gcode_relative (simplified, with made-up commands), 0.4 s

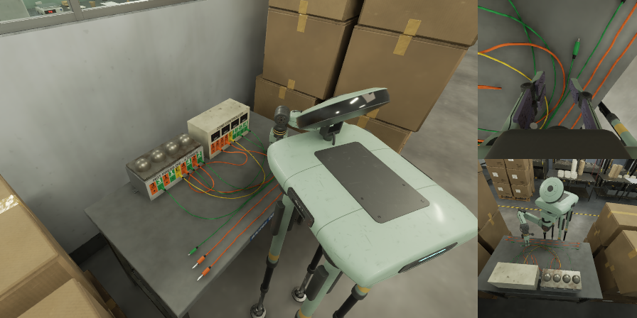R 533 -67 98, 8 -5 -100, -59 -81 0, 44. Base. Camera -331 499 952, 69 -28 -67, -36 -93 3

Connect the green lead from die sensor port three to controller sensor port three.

G91 G1 X4.4 Y-49.7 Z-23.7 A-0.1 B-0.2 C-9.3 S43.9
